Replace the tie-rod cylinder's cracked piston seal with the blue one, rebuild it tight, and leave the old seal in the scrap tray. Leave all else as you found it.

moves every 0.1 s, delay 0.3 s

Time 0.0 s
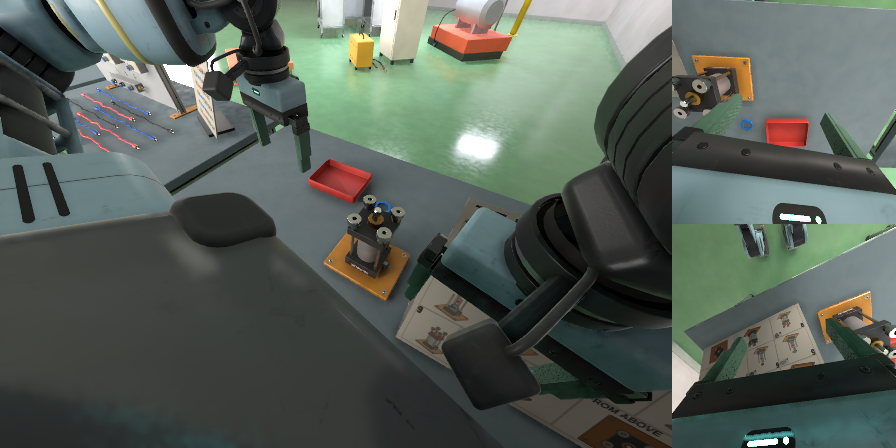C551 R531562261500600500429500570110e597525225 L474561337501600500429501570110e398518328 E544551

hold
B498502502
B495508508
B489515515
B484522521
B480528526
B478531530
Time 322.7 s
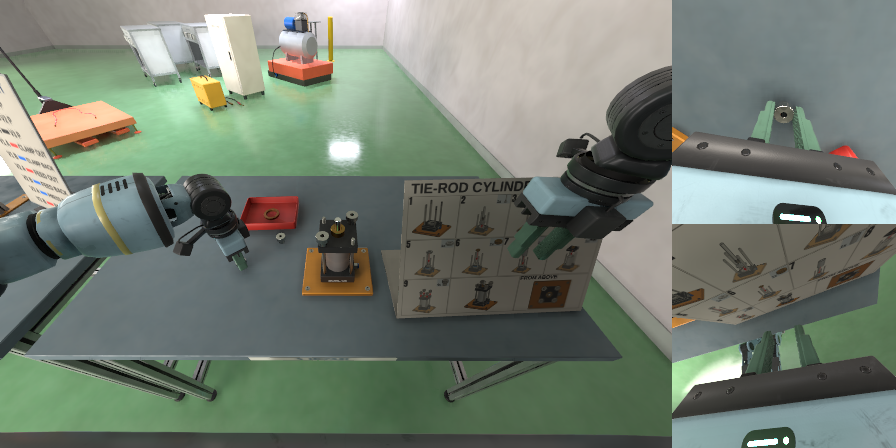C545 R577574301500600500599500490030e633537252 L437621332500600500438500578025e382555279 E500545

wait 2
L500494500
L501487500
L503478501500497500500
L508471502500494501500e504485505
L519466503499486501500e513483512
L530465504498476501500e521484517
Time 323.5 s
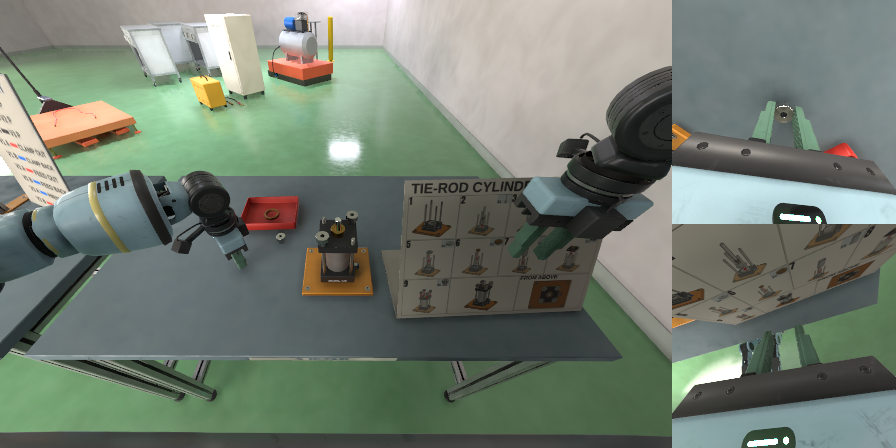C545 R577574301500600500599500490030e633537252 L437619332500600500438500578025e381554279 E500545

L538464505498467501500e527485519
L543463505500462500500e530484519
L544462504502459500500e529482516
L544463502502458499500e531480515
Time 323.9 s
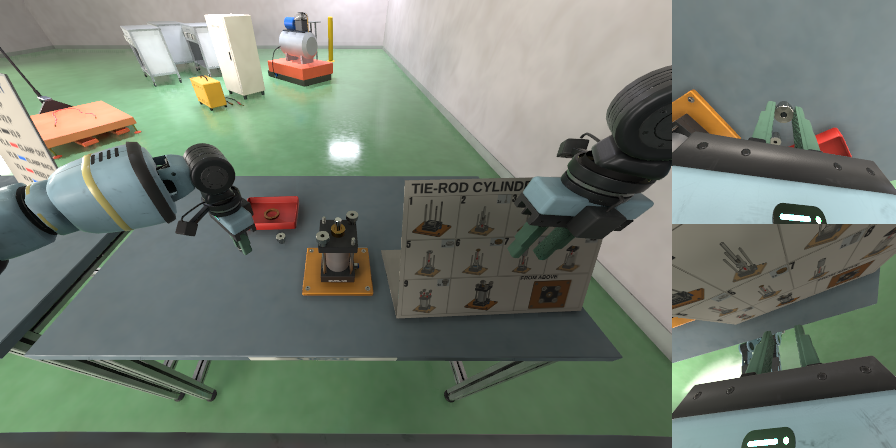C545 R577574301500600500599500490030e633537252 L445605333499600499423500563025e386547283 E500545

L545462502503456499500
L545463503504454500500
L546470502502452500500
L546477502501453500500
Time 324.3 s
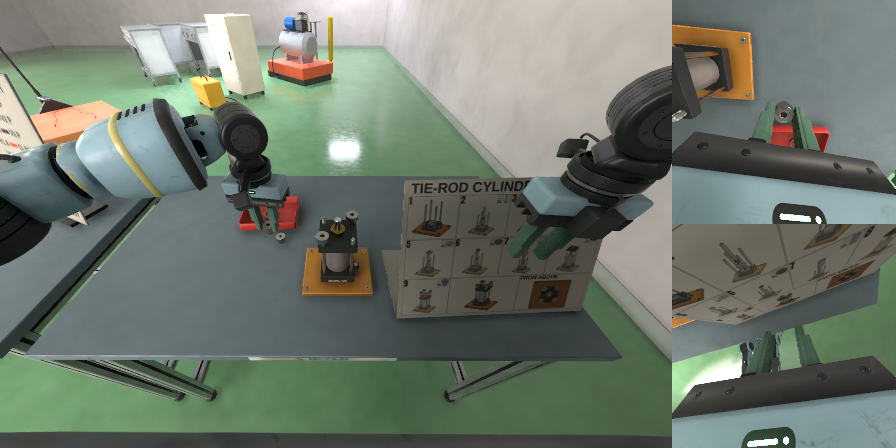C545 R577574301500600500599500490030e633537252 L463589334500600499400500509025e400539291 E500545

L540491502499461499500e538490507
L531502502499471498500
L517508501499483498500
L506508500
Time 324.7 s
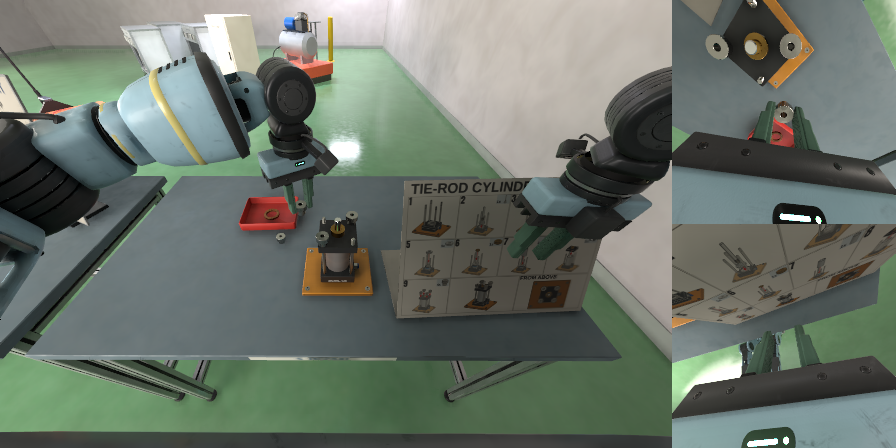C545 R577574301500600500599500490030e633537252 L483576334498600502418500443025e417532295 E500545

L500505500500499500500
hold
L500500500
hold
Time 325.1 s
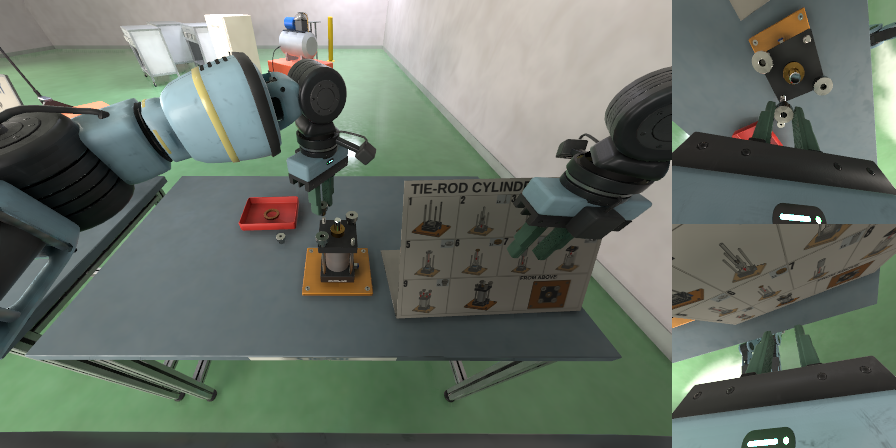C545 R577574301500600500599500490030e633537252 L492578335500600500437500422025e425532297 E500545

hold
L500501500
L501503501
L502505501
L502505500500495500500
L501504500500488500500
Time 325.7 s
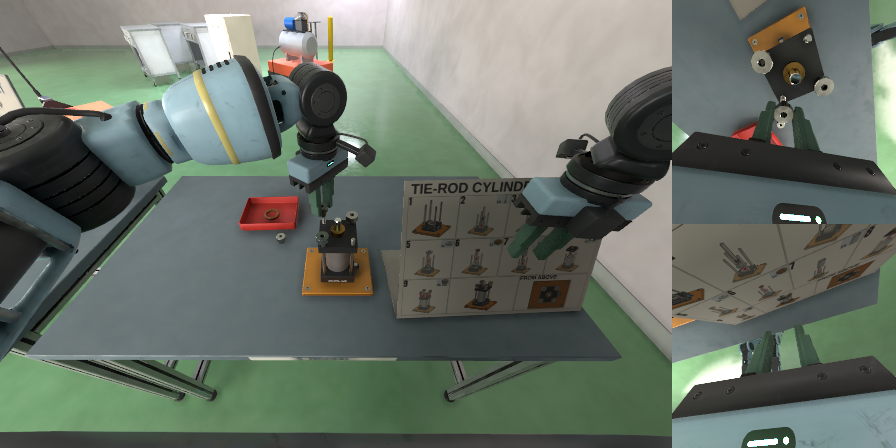C545 R577574301500600500599500490030e633537252 L492579335500600500437500422025e425533297 E500545

L500504500500483500500
L500504500500482500500
L500505500500482500500
L500505500500482500500
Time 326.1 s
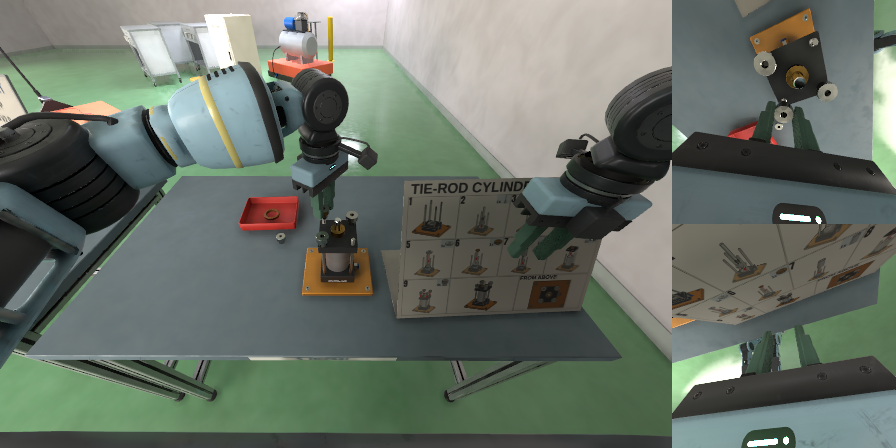C545 R577574301500600500599500490030e633537252 L492581335500600500444500417025e426534297 E500545

L500504500500486500500e500498500
L500503500500493500500
L500503500
L500504500
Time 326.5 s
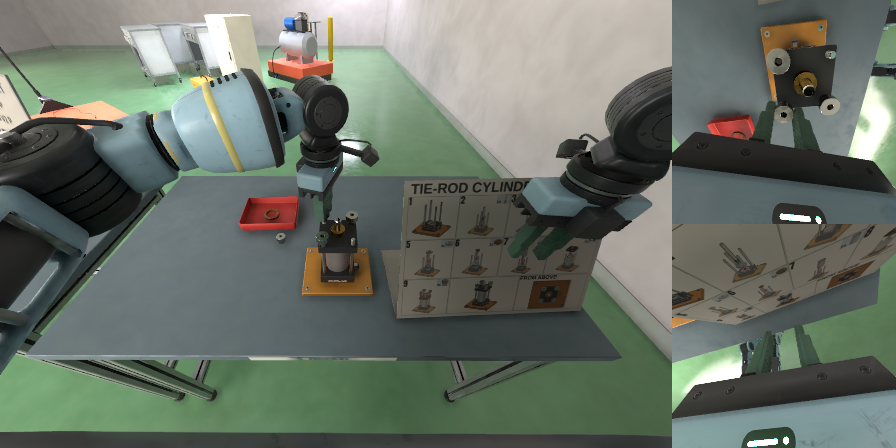C545 R577574301500600500599500490030e633537252 L492583335500600500469500405025e425535297 E500545

L500504500
hold
hold
L500502500500524500500
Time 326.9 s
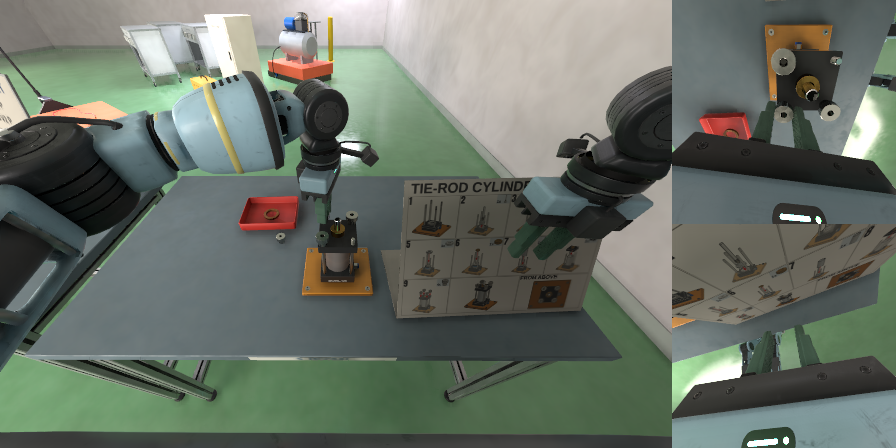C545 R577574301500600500599500490030e633537252 L493584335500600500475500403025e425534297 E500545

L500501500500548500500
L500500500500557500500e499503500
L500500501500558500500
L501500501500557500500e501500500
L501500501500557500500
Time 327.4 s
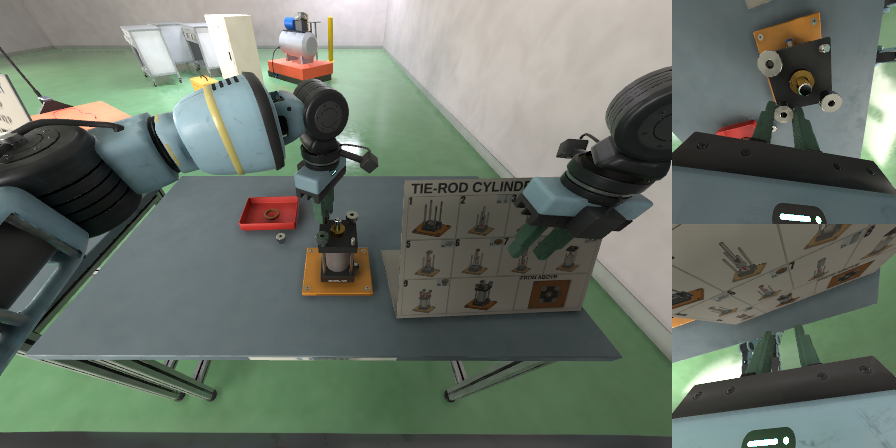C545 R577574301500600500599500490030e633537252 L493584335500600500444500417025e425535297 E500545

L501500501500557500500
L501500501500557500500
L502500501500558500500e501500500
L502500501500558500500
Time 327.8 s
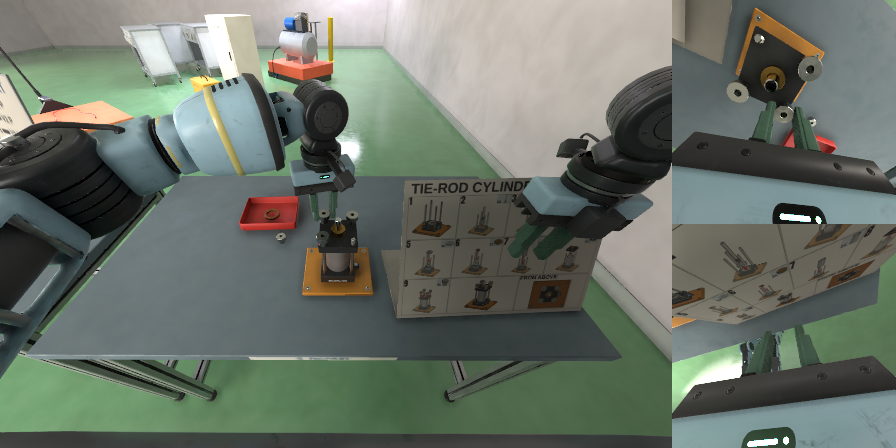C545 R577574301500600500599500490030e633537252 L492584335500600500401500488025e425536297 E500545

L502500501500557500500
L503500501500557500500e501501500
L503500501500558499500
L503500500500558499500
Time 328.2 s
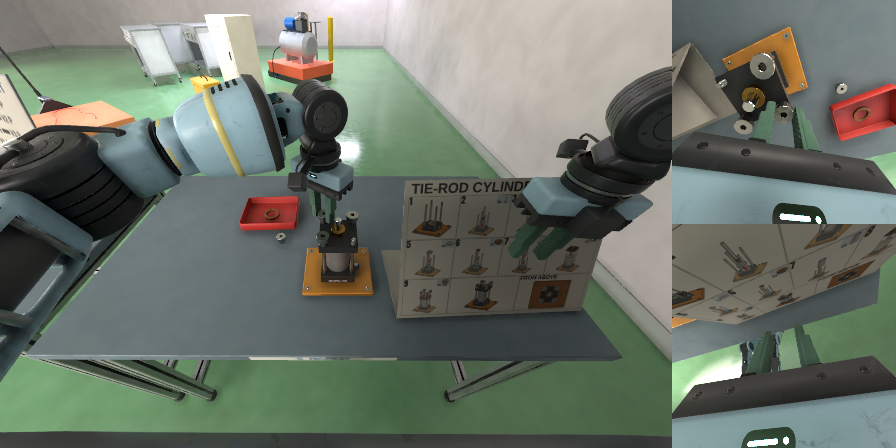C545 R577574301500600500599500490030e633537252 L492584335500600500426500567025e425537297 E500545

L503500500500558499500e500502500
L503500500500558499500
L503501499500557500500e501501500
L503501499500557500500
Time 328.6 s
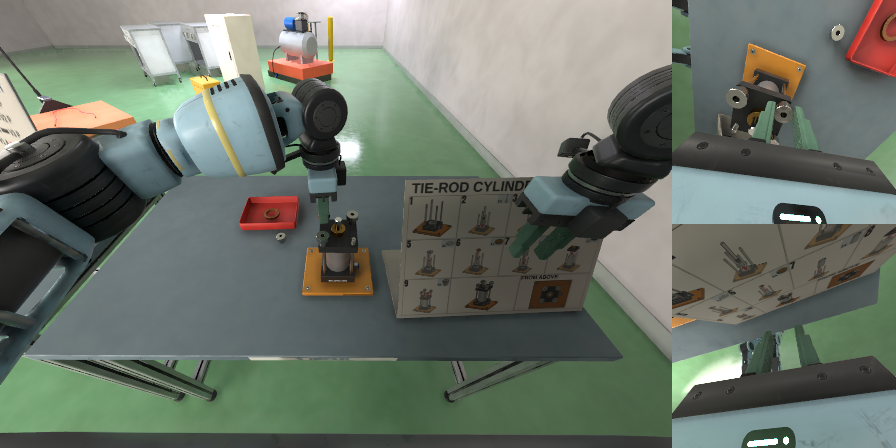C545 R577574300500600500599500490030e633537252 L492583335499600500502500600025e425538297 E500545

L503501499499558500500
L503501498499558500500e501500500
L503501498499558500500
L502501498499558500500
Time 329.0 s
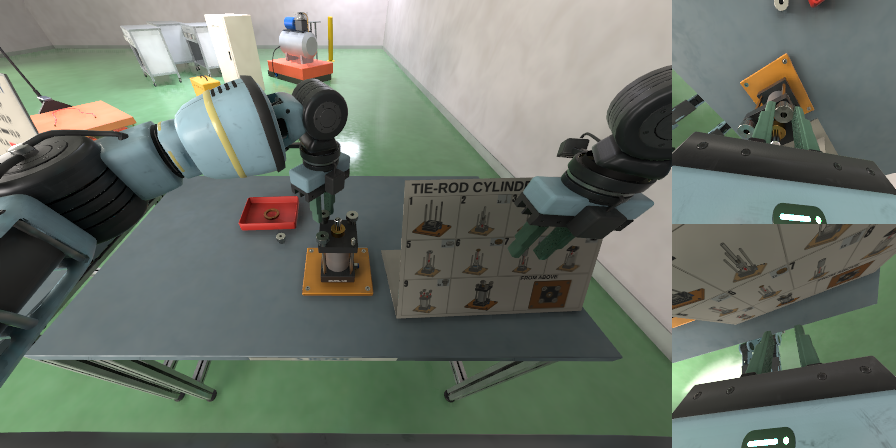C545 R577574301500600500599500490030e633537252 L492584335499600501569500572025e425538297 E500545

L502501498499555500500e501501500
L502500498499536500500
L501500498499514500500
hold
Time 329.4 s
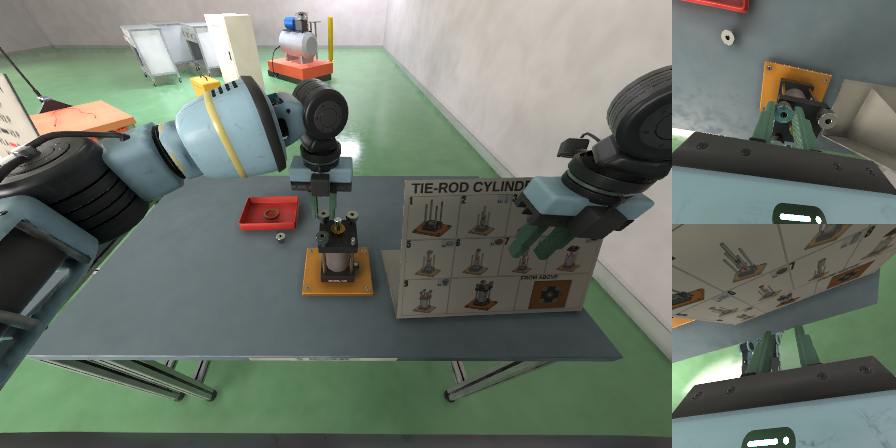C545 R577574300500600500599500490030e633537252 L492583335500600501599500484025e426539297 E500545

hold
L501501498499500500510
hold
hold
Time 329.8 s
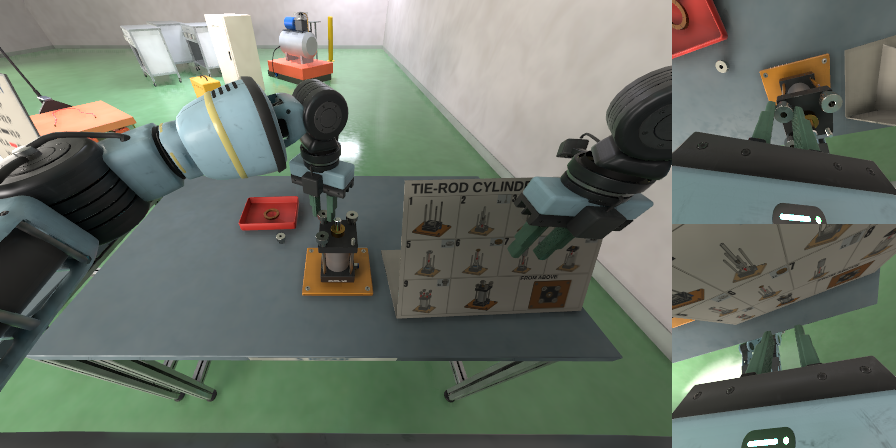C545 R577574301500600500599500490030e633537252 L492584335500600501589500454025e426539297 E500545

hold
L500500500500497500500
L500500500500478500500
L500500500500456500500
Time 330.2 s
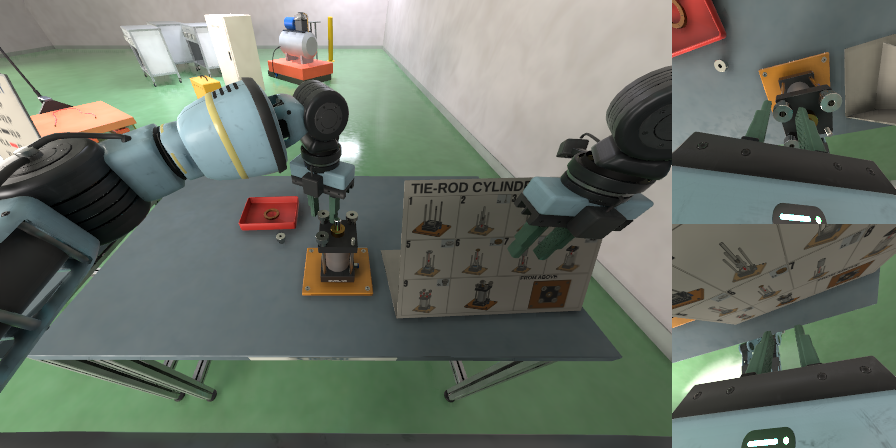C545 R577574301500600500599500490030e633537252 L493584335500600500588500453035e426539297 E500545

L500500500500446500500e500497500
L500499500500444500500
L500499500500443500500
L500500500500442500500e500499500
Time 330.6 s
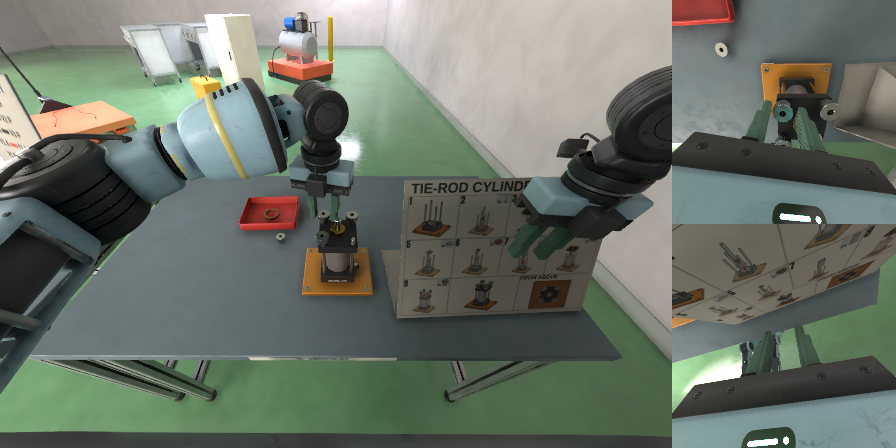C545 R577574301500600500599500490030e633537252 L493584335500600500599500485035e426539297 E500545

L500501500500443500500
L500500500500443500500
L500500500500443500500e500497500
L500500500500443500500
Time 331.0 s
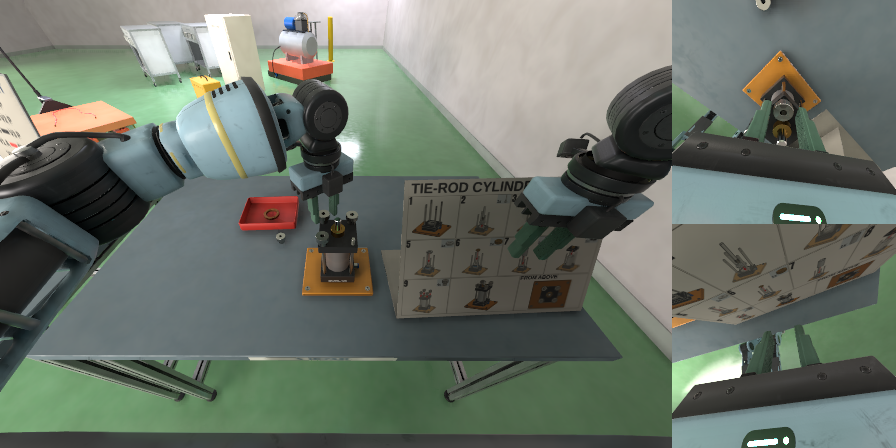C545 R577574301500600500599500490030e633537252 L493584335500600500577500564035e426538297 E500545

L500500501500443500500
L500500501500443500500e501498500
L500500500500443500500
L500499500500443500500
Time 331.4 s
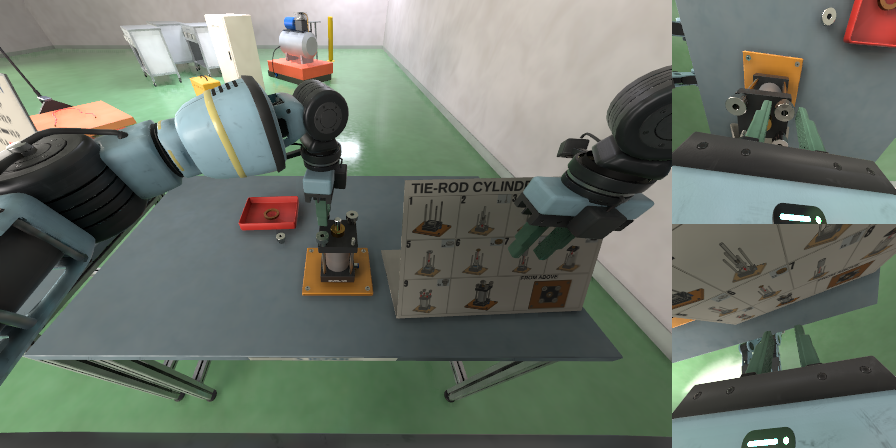C545 R577574300500600500599500490030e633537252 L493584335500600500502500600035e425537297 E500545

L500500500500442500500e501497500
L500500500500442500500
L500500500500443500500
L500501500500443500500e499497499
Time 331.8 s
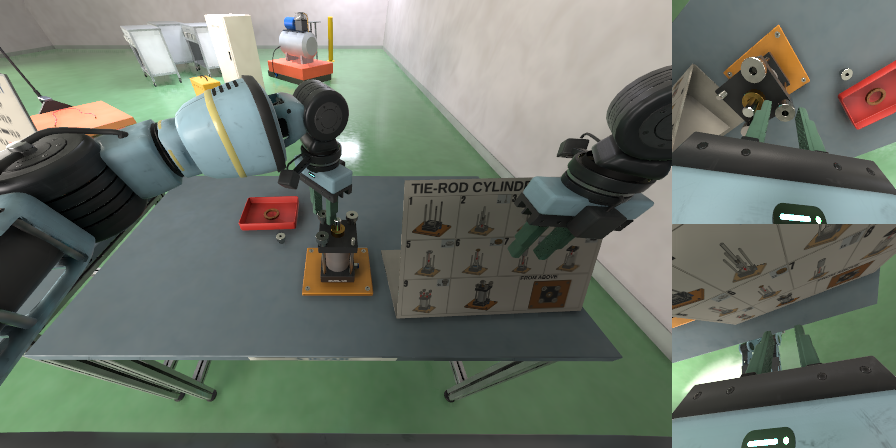C545 R577574301500600500599500490030e633537252 L493584335500600500426500567035e425537297 E500545

L500500500500443500500
L500499500500443499500
L500500500500443499500e499498500
L500500500500443500500
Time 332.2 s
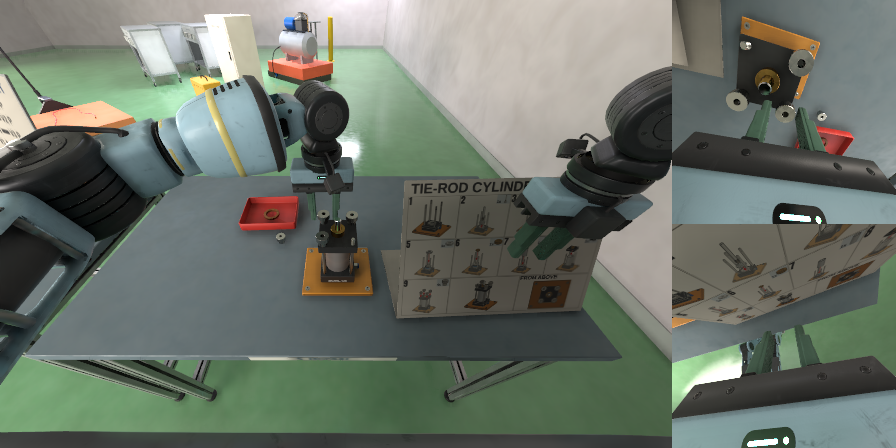C545 R577574301500600500599500490030e633537252 L493584335500600500400500499035e426536297 E500545

L500500500500445500483
L500500500500462500500
L499500500500484500500
L500500501
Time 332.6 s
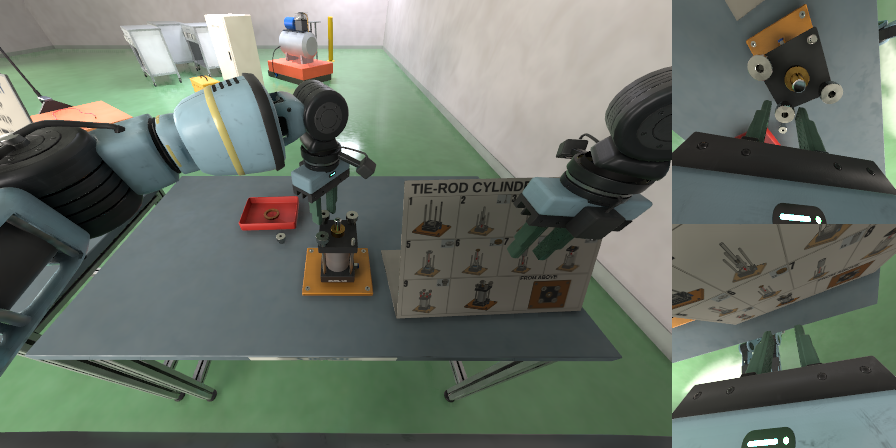C545 R577574301500600500599500490030e633537252 L493584335500600500444500417035e426535297 E500545

L500500501500502500500
L500500501500520500493e501497500
L500500501500542500500
L500500501500554500500
